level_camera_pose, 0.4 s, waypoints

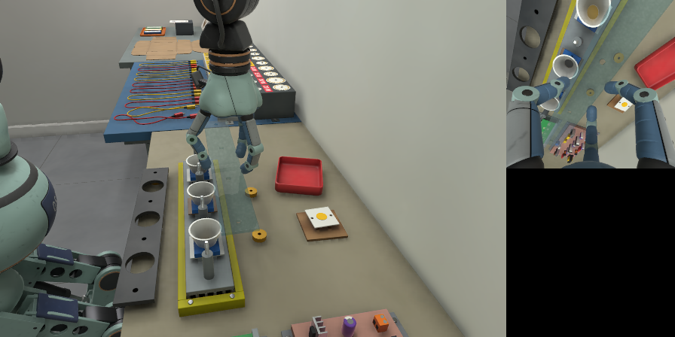R -31 286 494, 1 100 0, 98 0 19, 54, tips 0 -43 147, 26 17 145, -25 17 145. Base. Camera 414, 1 52 85, 100 -1 0
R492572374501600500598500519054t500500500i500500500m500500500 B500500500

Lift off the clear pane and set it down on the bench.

R504583376501600500598499518041t500506499i502496500m498496500
